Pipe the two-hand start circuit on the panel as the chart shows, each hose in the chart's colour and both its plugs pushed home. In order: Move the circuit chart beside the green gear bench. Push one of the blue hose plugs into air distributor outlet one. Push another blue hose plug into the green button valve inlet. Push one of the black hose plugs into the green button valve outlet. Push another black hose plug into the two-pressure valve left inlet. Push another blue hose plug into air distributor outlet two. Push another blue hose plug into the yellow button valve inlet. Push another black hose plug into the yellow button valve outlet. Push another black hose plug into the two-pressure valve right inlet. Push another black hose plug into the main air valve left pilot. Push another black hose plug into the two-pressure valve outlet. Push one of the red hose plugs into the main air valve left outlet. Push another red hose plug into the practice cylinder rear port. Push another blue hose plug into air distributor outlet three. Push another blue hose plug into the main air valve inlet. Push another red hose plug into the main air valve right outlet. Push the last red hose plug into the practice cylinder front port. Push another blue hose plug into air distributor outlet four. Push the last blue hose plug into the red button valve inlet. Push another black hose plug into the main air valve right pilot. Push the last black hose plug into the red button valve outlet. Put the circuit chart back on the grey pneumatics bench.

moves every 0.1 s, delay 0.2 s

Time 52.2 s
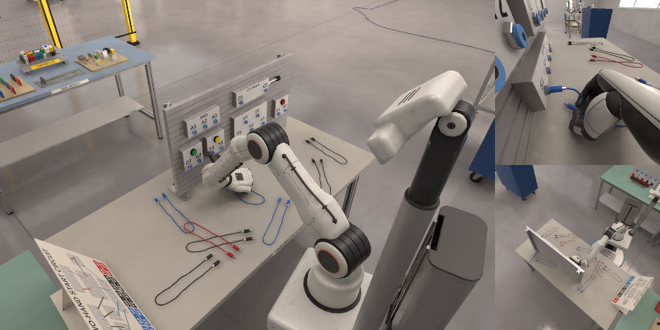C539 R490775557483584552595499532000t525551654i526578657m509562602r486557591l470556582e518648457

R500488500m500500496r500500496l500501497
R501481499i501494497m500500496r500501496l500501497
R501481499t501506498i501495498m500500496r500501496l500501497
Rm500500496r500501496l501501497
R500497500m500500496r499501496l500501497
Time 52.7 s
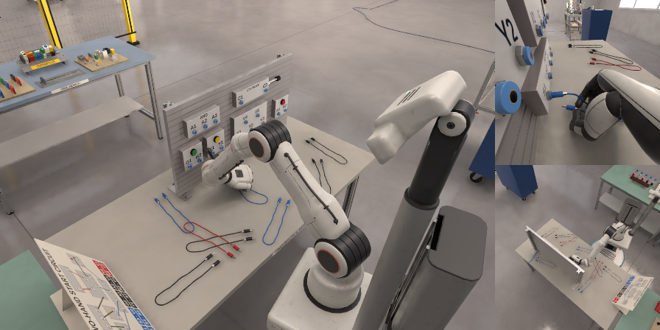C539 R490769557483584552595499533000t524552655i526577657m509562596r486558585l470557577e519644455

Rm500501496r499501497l500501497
Ri501494497
Rm500501497r500502498l500501498
R502499499
R509494490501499500500
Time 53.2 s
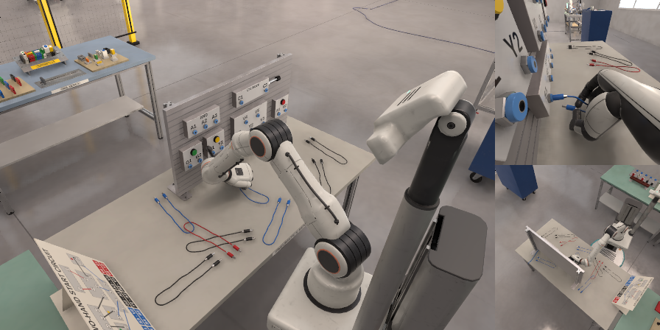C539 R490768557483584552595499532000t524552655i526577657m509563590r486559581l469559573e519644455

R517489479501498501500
R524485469501497501500t501507497i501493497m500501500r499501499
R528483463502496501500t501508496i501492496
R527482461503494504500t501510495i501491495
R524482461502491508500t501511495i502490494
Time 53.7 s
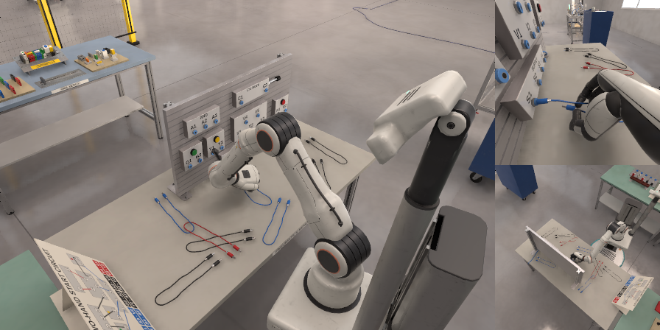C539 R499762545479582553593500537000t524552655i526577658m509564589r485561579l469559572e526632447

R510484471501489512500t501512495i502489494
R493488484499487516500t502512494
R480492495495487519500
R475493500491489520500t502513494i502488493
R476493500488491519500
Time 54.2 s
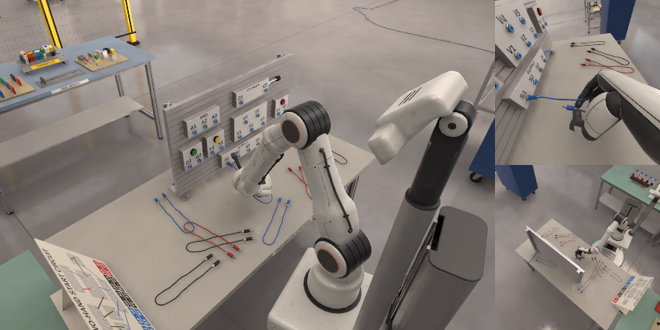C539 R498755533449573545580522555000t524552655i526577658m509564589r485561579l469559572e541618436

R479492497486493519500
R480490493485494520500
R480488491485495520500
R479485489485495520500
R477482488486494520500
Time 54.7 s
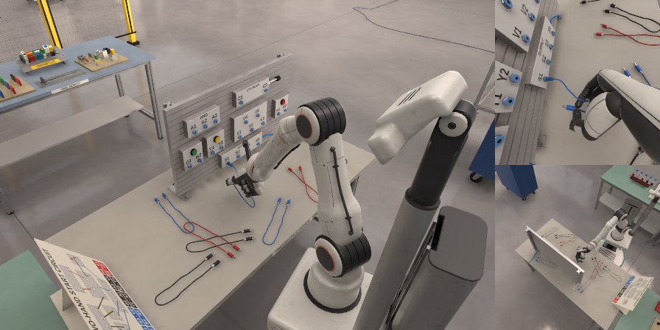C539 R485750528421558521559561553000t524552656i526577658m509564589r485561579l469559572e548616435

R476481489485493519500
R475479489484491517500
R474477485483489512500
R475474482482489507500
R476474483484491503500
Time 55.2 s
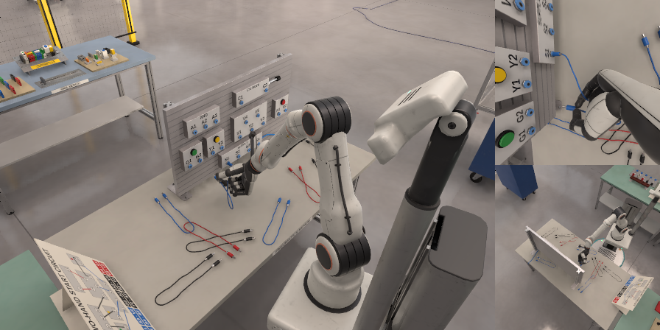C539 R471739519406534496531588536000t524552656i526577658m509564589r485561579l469559572e551616438

R476475488488493501500
R476482498493496501500
R479492510
R483498515
R485499514500499501500
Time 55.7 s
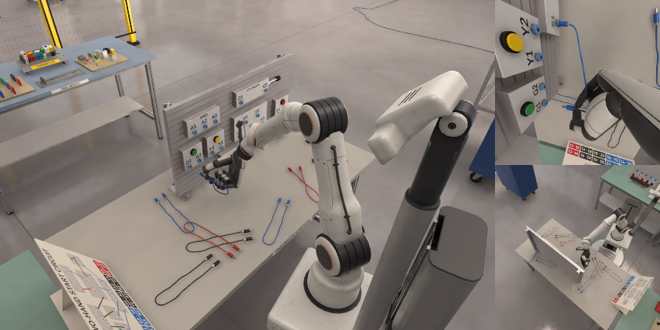C539 R460730514407531482527594521000t524552656i526577658m509564589r485561579l469559572e549617438

R491498508
hold
Rt502512495i502489494
Rt502508496i502492496
Rt501507497i501493497
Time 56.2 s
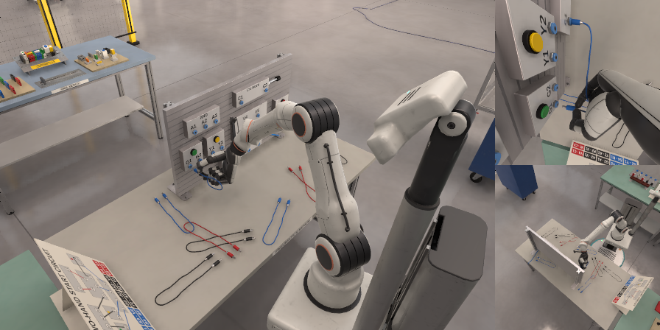C539 R455730519406530481526594521000t524552656i526577658m509564589r485561579l469559572e546620443

hold
hold
R499500501501501501500
R498500503501502501500
R497500503501503501500
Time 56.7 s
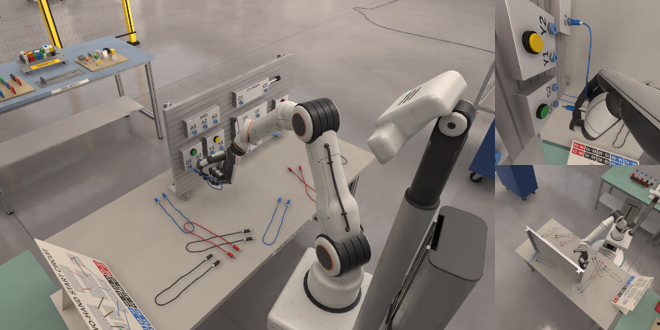C539 R454730519406529482525594521000t524552656i526577658m509564589r485561579l469559572e546620443

R497499503502503501500
hold
R500499500
hold
hold
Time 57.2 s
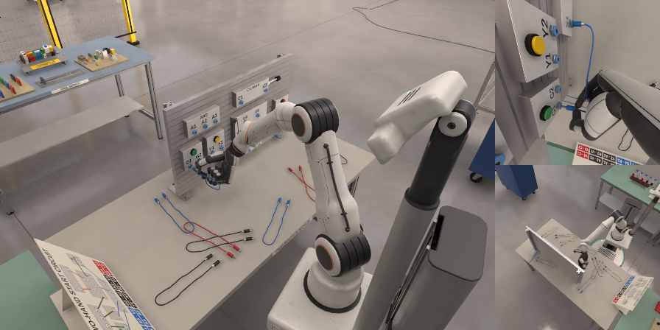C539 R453730521405529486525594522000t524552656i526577658m509564589r485561579l469559572e546620443

hold
R500499500
R499498501
R499498501
R499499501
R498499501500500501500
R498499502
hold
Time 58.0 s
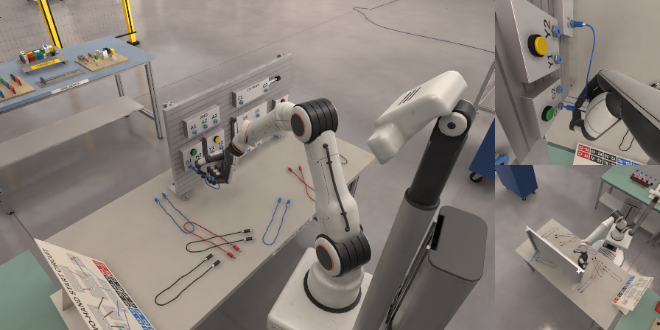C539 R452730522405529486525594522000t524552656i526577658m509564589r485561579l469559572e545621444

Rt501508496i501493496
Rt502509496i502492495
Rt502510495i502491495
Rt502511495i502490494
Rt502512494i502489494
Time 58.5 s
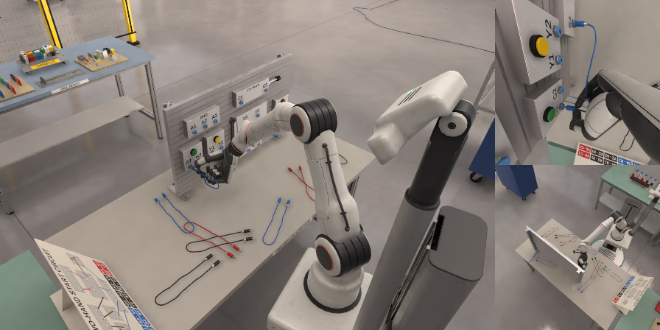C539 R452730522405528486524595522000t524552656i526577658m509564589r485561579l469559572e545621444

Rt502513494i502488493
hold
Rt502515492i503486491
Rt503521489i504481488r500501500
R499499500t503522488i504480487
hold
R499498501
R499498501
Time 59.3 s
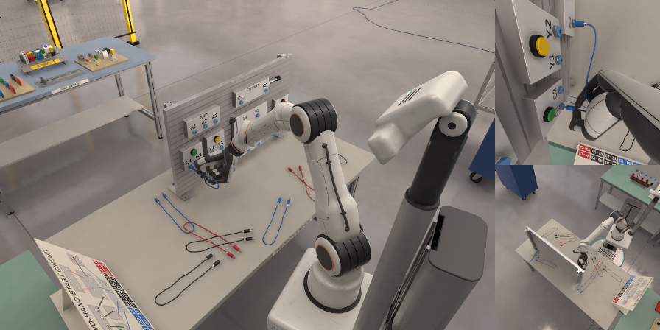C539 R452730522405528486525595522000t524552656i527577658m509564589r486561579l469559572e545621444

hold
R499499500
R498499501
R496499502
R495499504
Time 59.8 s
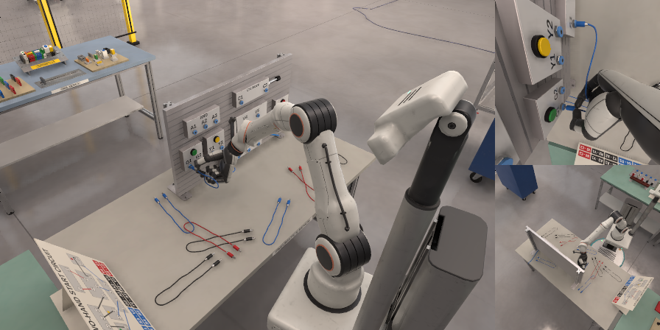C539 R451730523405528486525594522000t523553656i527577658m509564589r486561579l469559572e545622445

R493498505
R492498506
hold
R496498504
hold
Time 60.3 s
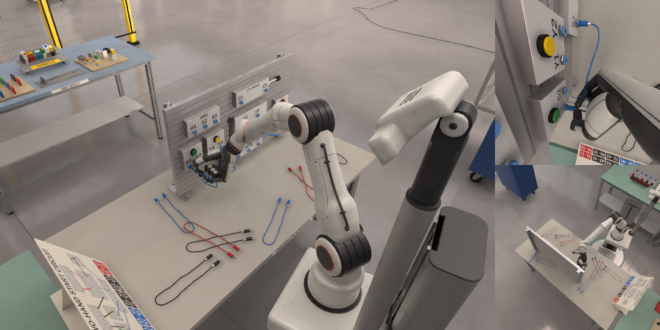C539 R450730524405528485525594522000t522553656i527577658m509564589r486561579l469559572e544623446

hold
R499498501
R502498498
R502499498
R502499498
hold
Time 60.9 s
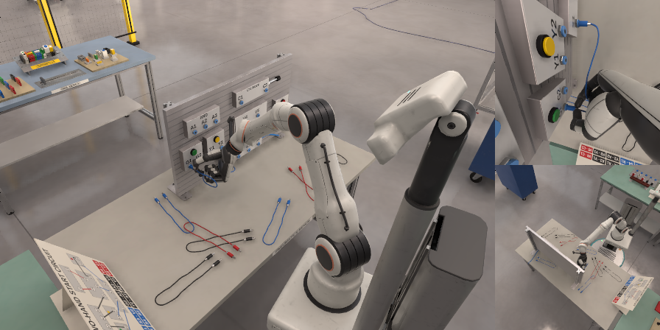C539 R450730524405528486524595522000t523553656i527577658m509564589r486561579l469559572e544622445

Rt504520489i503481488
Ri503480488
Rt502511495i501491494m500499504r500499502l501499502
Rt498493504i498512504m500499506r500497509l501498504
Rt499476507i496525507m500496511r500497507l501497510
Rt499473507i496528508m500499512r500498510l501498506
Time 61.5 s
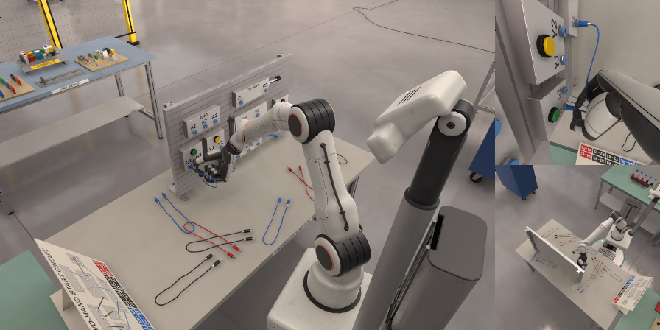C539 R450730524405528486524594522000t523553656i526578658m509563592r486560582l469558574e544622445

Rt499480504i496526504r500499507l500499503
Ri498517501m500501505r500498504l500500502
Rt500499501r500500503
Rr500500501l501500502
Ri500499500l501500502
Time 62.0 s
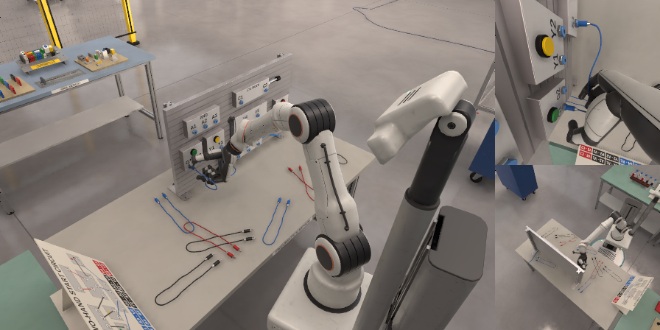C539 R450730524405528486524594522041t521526664i520615666m509562605r486556593l469556582e544622445

Ri500497500l501500502
Ri500495500
R503498500i501494500
R506498500i501494500
R508497501i501495500l500499501
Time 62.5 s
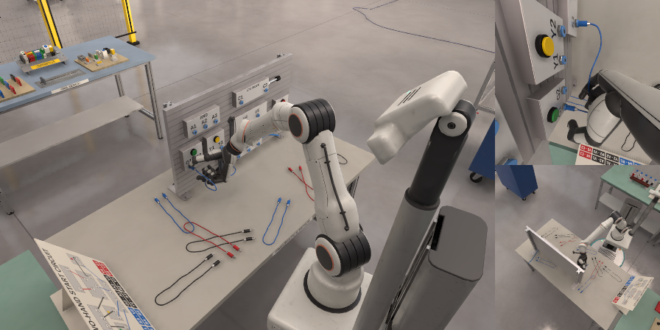C539 R451730524405528486524594522038t522527664i521611666m509562605r486557594l470556584e544622445

R510496500503500497500i500496500
R512495499506500494500i500497499
R513494497509500492500
R514494496510500491500
R514495494511500490500i500501500
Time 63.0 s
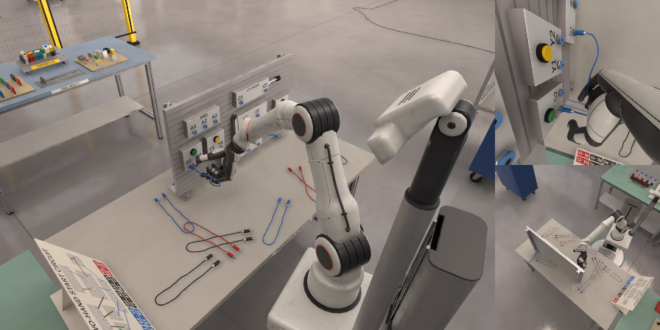C539 R455729524407534487530591527035t522527664i521605665m509562605r486557594l469555585e546620443

R513495493511500489500
R512496492511500489500
R512496492511500489500
R513497491511500489500
R512497491512500489500
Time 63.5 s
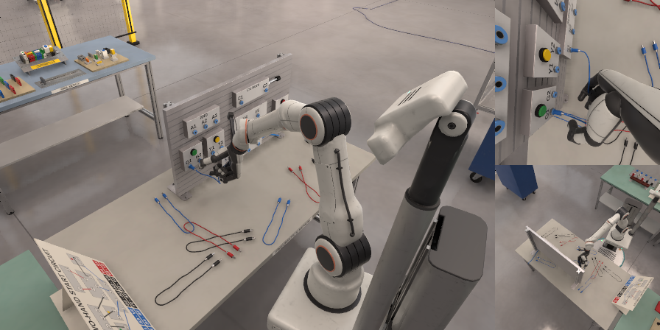C539 R464727521416554497547575547035t521527664i522606665m509562605r486557594l469555585e550613429

R510498492512500489500
R509498493511501489500
R508498493511501489500
R507498493511500489500i500501501m499500501
R505498494512500489500
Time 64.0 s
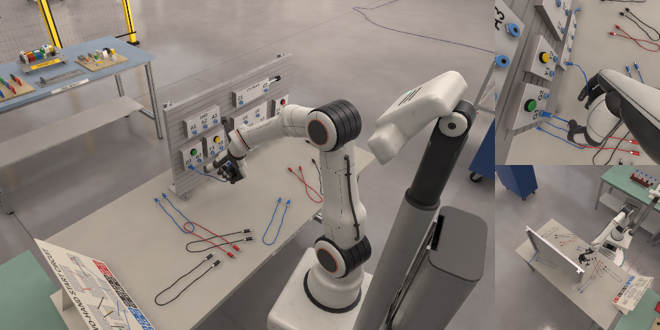C539 R469727519427568509558556559036t521527664i522606665m509562605r486557594l469555585e552610422

R502498496511501491500
R500498498507501495500
R500499500503501498500
Ri500499499
hold
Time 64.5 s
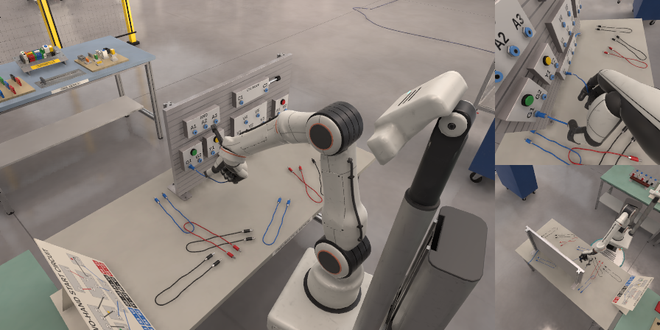C539 R471727517437575521565536567036t522527664i522607666m508562606r486557594l469555585e552610417

Ri500499499m501501500
R503497501501500499500i500499500
R505495502
R508491505502500498500
R511489507504500497500i500499500
R516485510505500495500
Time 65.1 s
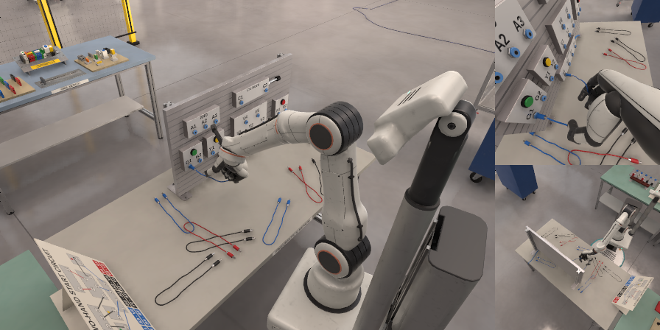C539 R473726518438576522566534567036t521527664i521606665m509562606r486557594l469555585e552609417

R520481513506500494500m500499500
R523476515508501494500
R525475516508501493500m499499500
R523476515508501493500i500498499
R520478513507501494500
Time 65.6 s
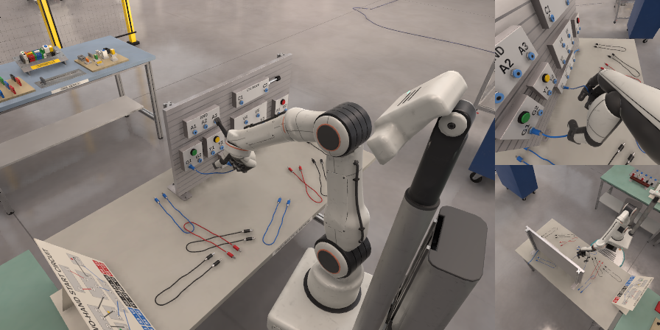C539 R483717525445579529568521570036t521527664i521607666m509562606r486557594l469555585e557608413

R516481510507501495500
R514483507506501496500i501497499m500501500
R510489504504501497500
R506495503503501498500i500500501
R504497503502501498500i500501501
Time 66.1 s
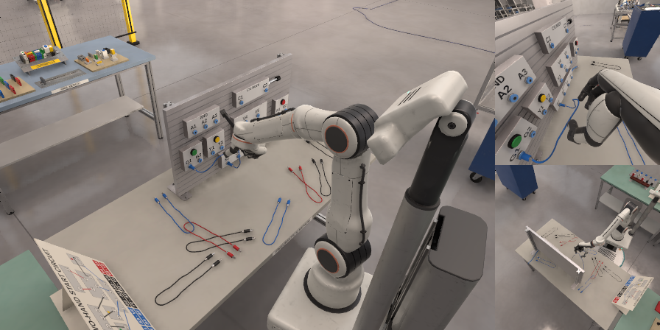C539 R492708532452580537569508572035t522527664i522605665m508562606r486557594l469555585e560607411

R503497502
Ri500501500
hold
hold
hold
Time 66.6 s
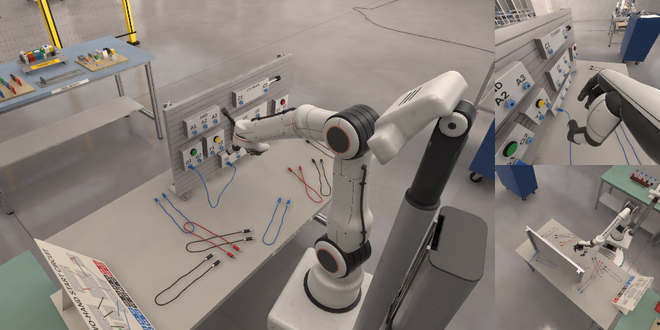C539 R494706533454580539570506572036t521527664i522606665m508562605r486557594l469555585e560607411

hold
hold
hold
hold
hold
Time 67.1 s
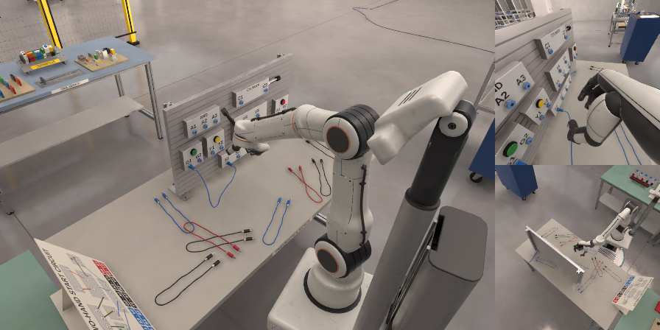C539 R494706533454580539570505572036t522527664i522606665m508562605r486557594l469555585e560607411

hold
hold
hold
hold
hold
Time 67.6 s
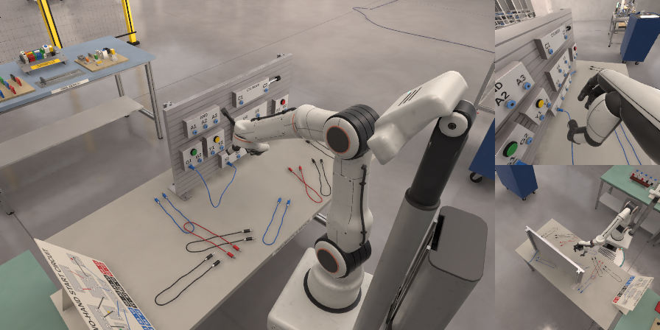C539 R494706533454580539570505572036t522527664i522606665m508562605r486557594l469555585e560607411

hold
hold
hold
hold
hold
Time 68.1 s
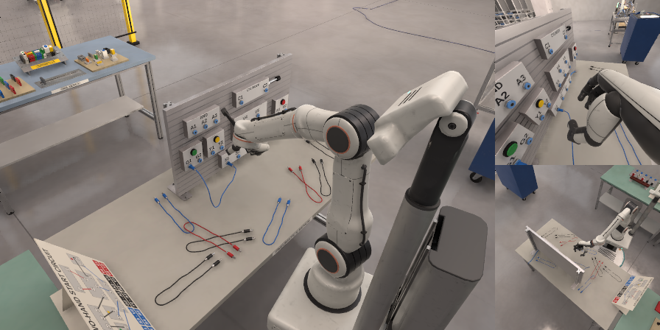C539 R494706533454580539570505572036t522527664i522606665m508562605r486557594l469555585e560607411

R497502495501492498500t502505490i502495491
R493505490502483496500t502511490i502489491
R491508484502477494500t502511492i502489493
R489510481502473494500t501509498i501490498
R489511479502473495500i501494500
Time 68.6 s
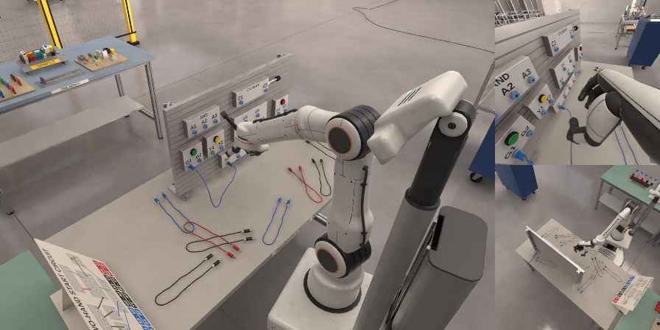C539 R492708531452581534561502579027t523532657i523600658m508562605r486557594l469555585e561607409

R490511478502474495500i500495500
R491509480502477496500t500502500i500497500
R493508484502481497500
R495508487502484498500t500502500
R495507488501486499500t500500499i500497499l501500499
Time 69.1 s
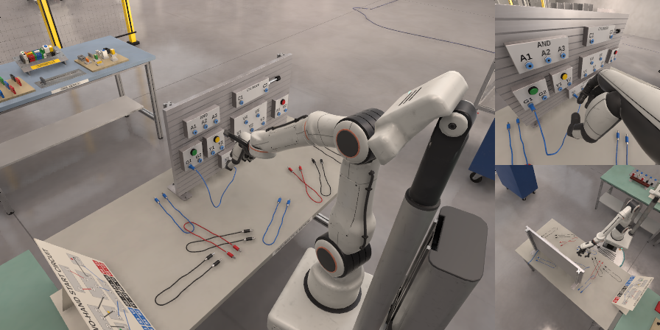C539 R485714519450586512514494599013t524542655i525591657m508562605r486557594l469555585e565607405

R495506488502486499500t501503499i501494498m501500497r500501497l501501497
R495507487502485499500t500499500i500499499m501500500r500501500l501500500
R495507486503484499500t501503500i501497499m500500499r500500499l500500499
R494508484503481499500t500500501i500502501m500500502r500500502l500500502
R492509480504476499500l500500501
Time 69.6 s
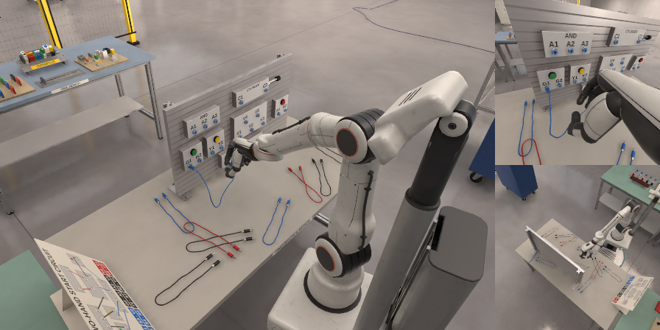C539 R482718511452587501485491598010t524544654i525588656m509562604r486558593l470555584e565607406

R491511477505472498500i499502501r500500501
R491511476505470498500
R492511476505469499500
R492512476504469499500
R492512475504470498500
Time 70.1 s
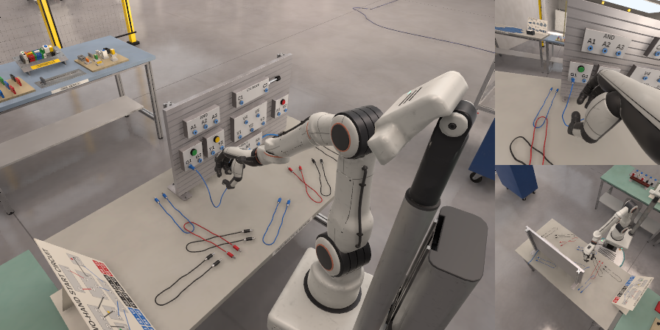C539 R478724499458590487440484579010t524544655i525589657m509562605r486557594l470555585e562608413

R493512475504469497500
R494512475504469497500
R494513475503469496500
R494513475502470496500
R495513476502470495500
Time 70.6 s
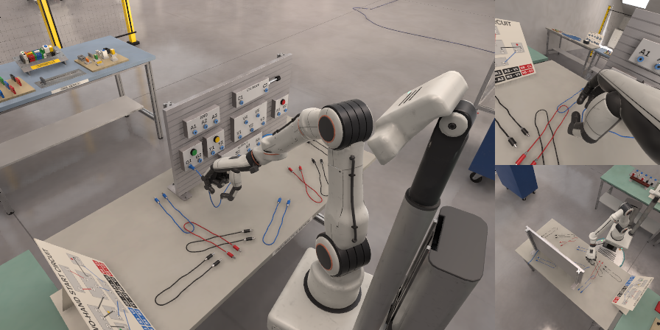C539 R475731485475594476407483532010t524544655i525589657m509562605r486557594l470555585e556611425

R495513477503469495500
R494512478502469495500
R495511478502470494500
R495511478502470494500
R495511479501470494500
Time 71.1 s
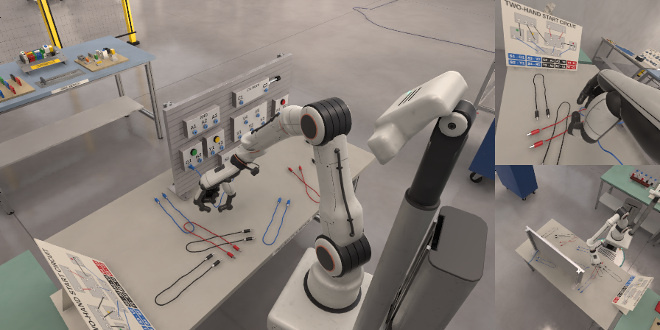C539 R473737474496596473402491480010t524544655i525589657m509562605r486557594l470555585e548615433

R495511479500470494500
R495511479500470494500
R496511479500470495500
R496512479499470495500
R496513479499470494500
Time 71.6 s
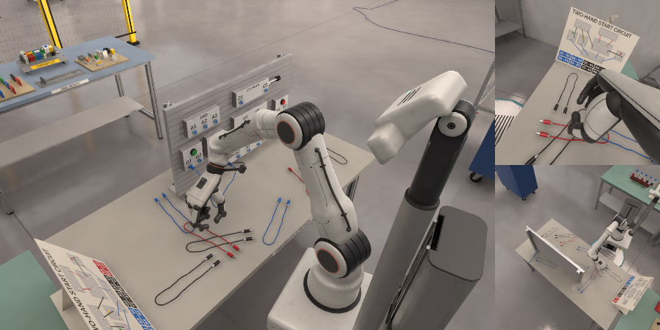C539 R472744463521596481428502430010t524544655i525589657m509562605r486557594l470555585e534622439

R497513479499471494500
R498514478499470493500
R498515479499471493500
R497516479498470493500
R497516480498471493500
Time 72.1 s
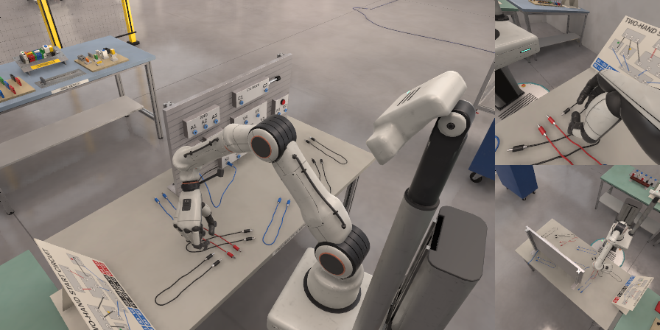C539 R471752451540592500484507401010t524544655i525589657m509562605r486557594l470555585e514634436

R498516481499472493500
R498516482500474494500
R498514484500477495500
R498512486499480495500
R498509489499484496500
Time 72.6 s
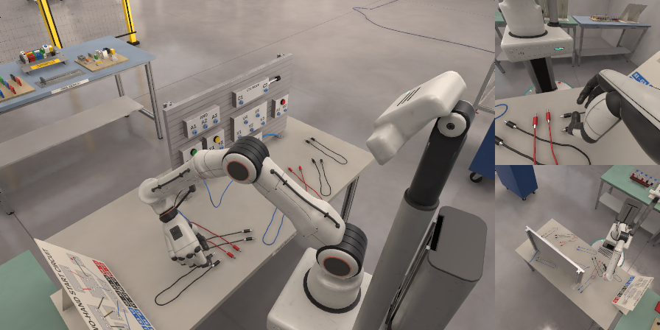C539 R469761442545587521537503407010t524544655i525589657m509562605r486557594l470555585e499645426

R498507492500488496500
R499503495500493498500
hold
hold
hold
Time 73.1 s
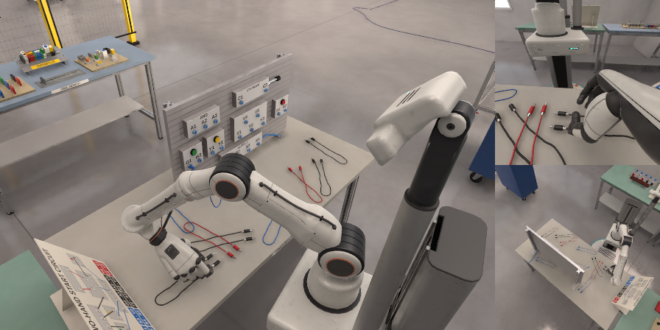C539 R468764438545584531558499418010t524544655i525589657m509562605r486557594l470555585e494649421

hold
R510503509
R519506517
R522507521
R521506520500499501500
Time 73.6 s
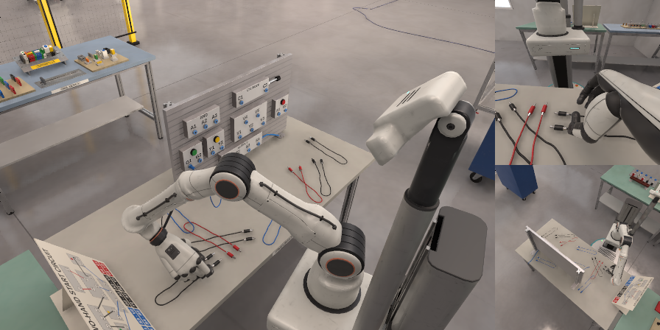C539 R469765439545584531558499418010t524544655i525589657m509562605r486557594l470555585e495649422

R521506519
R521506519
R517509516
R512512511
R506511505
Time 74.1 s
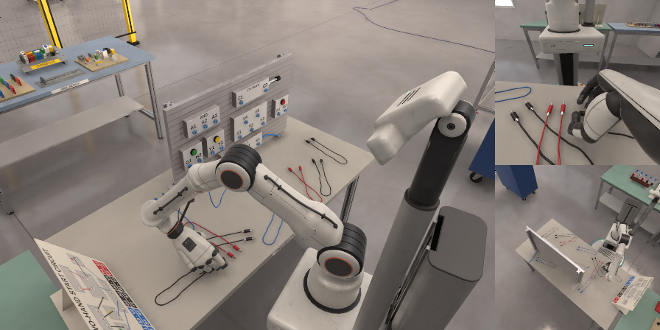C539 R481770451544584531558499418010t524544655i525589657m509562605r486557594l470555585e499647429

R501508500
R494505493
R489502488
R487499486
R488499486
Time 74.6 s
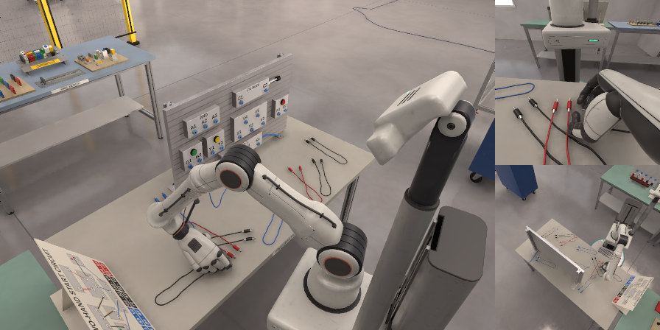C539 R482775452545584531558499418010t524544655i525589657m509562605r486557594l470555585e497649429

R490500488500500500500
R493500491
R497501495
R499501498
R501501500
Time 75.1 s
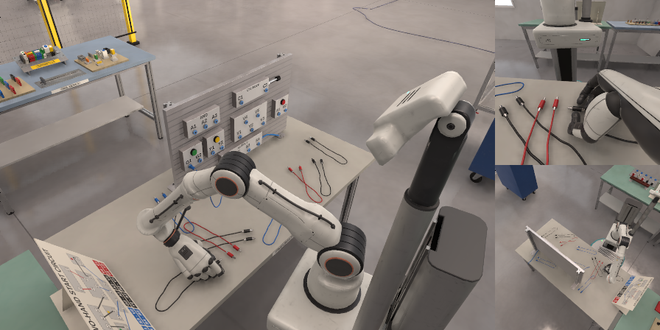C539 R475775445545584531558500419010t525544655i525589657m509562605r486557594l470555585e494652425

hold
hold
hold
Rt500505500i501495500
Rt500506500
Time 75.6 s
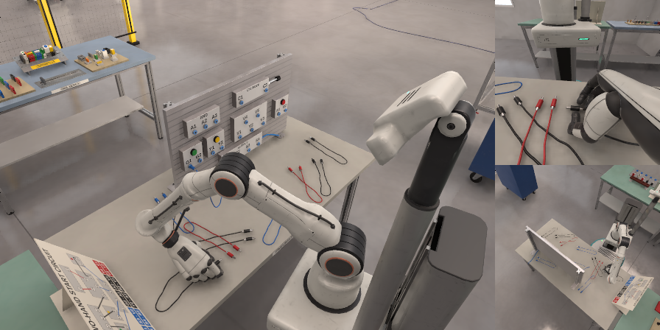C539 R475775445545584531558500419010t525544655i525589657m509562605r486557594l470555585e494652425

Ri501495500
Ri500495500
Rt499502500i500495500
Rt499502500i500495500
Rt499503500i500498500
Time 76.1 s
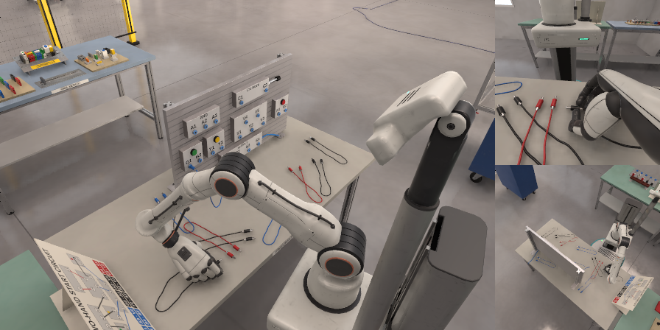C539 R475775445545584531558500419001t525550655i526583657m509562605r486557594l470555585e494652426

Rt500501499i501497498r500500499l500500499
Rt500505497i501494496m500500496r500500496l501501497
Rt501509495i502490494m500499495l501501496
R501498501t500506497i501493497r500500496l501501496
R501495501t500504498i500497499m500500495r500500496l501501496
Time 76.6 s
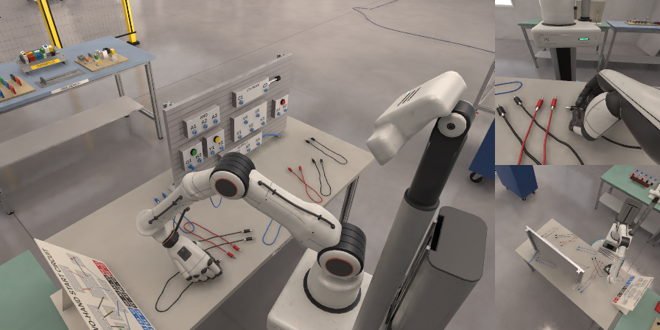C539 R475775445545584531558500419000t525551654i526579656m509562603r486557591l470556583e494652426

R501489500m500500495r500500496
R501482500r500501496l500501497
R501481500m500500496r500501496l500501497
R501489500i501496499m500500496r500501496l500501497
Rm500500496r499501496l500501497
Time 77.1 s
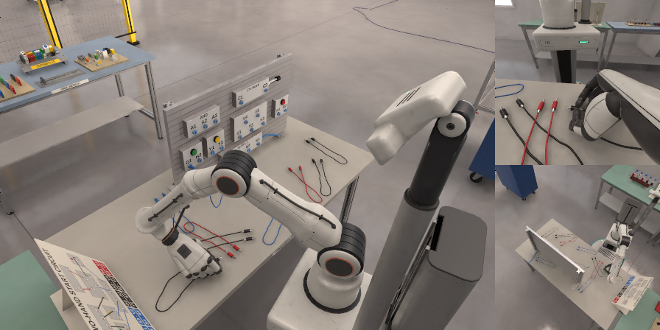C539 R475770445544584531558500419000t525551654i526579656m510561596r486558585l470557577e497648425

Rm500501497r499501497l500501497
Rm500501497r499501497
Rt500505498m500502498r500502498
Rm500502498
hold
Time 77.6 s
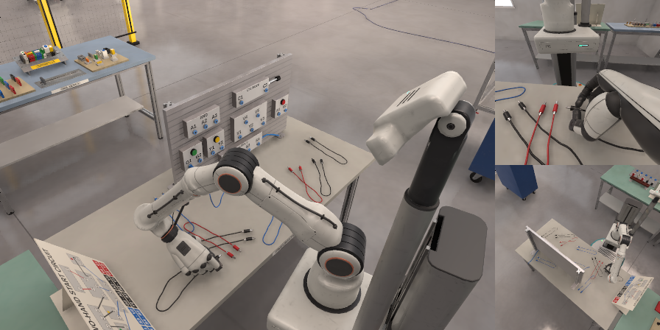C539 R475768445545584531558500419000t525551654i526579657m510562590r486559580l469559573e497648425

R502500501
hold
hold
hold
R497485500500496504500
